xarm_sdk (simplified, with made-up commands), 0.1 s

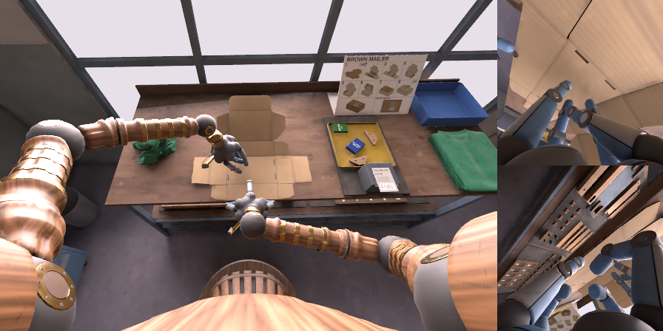R 462 -18 16, 60 1 -80, 80 1 60, 15, tips 0 0 179, 34 0 132, 0 34 132, -35 0 132. L 637 34 45, -2 -38 -93, 3 93 -38, 0, tips 0 -28 161, 32 -5 190, -1 -36 190, -32 -3 190. Base. Head -2 59. Camera 104 -1 909, 52 -2 -86, -3 -100 0
right.set_servo_cartesian([462.0, -18.3, 16.5, 143.0, 0.1, 90.9])
right.set_gripper_position(65)
right.move_thumb(0.0, -0.4, 179.0)
right.move_index(34.5, -0.4, 131.9)
right.move_middle(0.2, 34.2, 132.1)
right.move_ring(-34.6, 0.0, 132.2)
left.set_servo_cartesian([636.8, 34.1, 45.1, -157.8, -0.3, 177.7])
left.set_gripper_position(0)
left.move_thumb(0.0, -27.6, 160.9)
left.move_index(31.9, -5.0, 189.7)
left.move_middle(-0.9, -35.6, 190.1)
left.move_ring(-32.1, -3.1, 189.8)
base.move(0.0, 0.0, 0.0)
head.move(-1.8, 58.6)

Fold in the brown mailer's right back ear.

right.set_servo_cartesian([462.2, -18.5, 16.4, 143.0, 0.1, 90.9])
right.set_gripper_position(66)
right.move_thumb(0.0, -0.5, 179.3)
right.move_index(34.6, 0.2, 132.1)
right.move_middle(0.2, 34.2, 132.0)
right.move_ring(-34.7, -0.3, 132.1)
left.set_servo_cartesian([636.9, 34.4, 32.2, -157.9, -0.2, 177.8])
left.move_thumb(0.0, -30.4, 158.4)
left.move_index(31.8, -4.9, 189.7)
left.move_middle(-0.9, -33.3, 189.8)
left.move_ring(-31.2, -3.0, 189.5)
base.move(0.0, -0.1, 0.0)
